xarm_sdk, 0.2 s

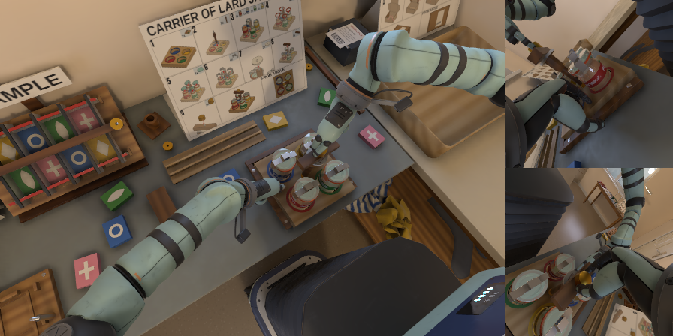R 395 -76 178, 0 -1 -100, -26 97 0, 12, tips 12 22 104, 13 57 105, 5 37 56. L 391 34 31, 1 -23 -97, -2 97 -23, 22, tips 13 -15 104, 13 -64 105, 6 -36 62. Base. Camera 255 210 656, 33 -25 -91, -51 -86 6
right.set_servo_cartesian([394.8, -76.1, 177.9, -179.7, -0.1, -165.1])
right.set_gripper_position(125)
right.move_thumb(12.1, 22.1, 104.0)
right.move_index(13.0, 56.5, 105.3)
right.move_middle(5.3, 36.8, 56.4)
left.set_servo_cartesian([390.9, 34.2, 31.4, -166.9, 0.3, -178.9])
left.set_gripper_position(233)
left.move_thumb(13.0, -15.3, 104.5)
left.move_index(12.9, -63.6, 104.7)
left.move_middle(5.6, -36.4, 61.8)
base.move(0.0, 0.0, 0.0)

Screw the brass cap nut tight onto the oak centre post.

right.set_servo_cartesian([394.9, -76.6, 177.6, -180.4, 0.1, -190.6])
right.set_gripper_position(0)
right.move_thumb(13.5, 31.5, 101.5)
right.move_index(14.1, 46.3, 102.9)
right.move_middle(5.2, 36.7, 54.9)
left.set_servo_cartesian([390.5, 34.8, 26.2, -167.8, 0.3, -179.0])
left.set_gripper_position(216)
left.move_thumb(13.1, -15.3, 104.5)
left.move_index(13.4, -61.3, 105.2)
left.move_middle(5.6, -36.4, 61.5)
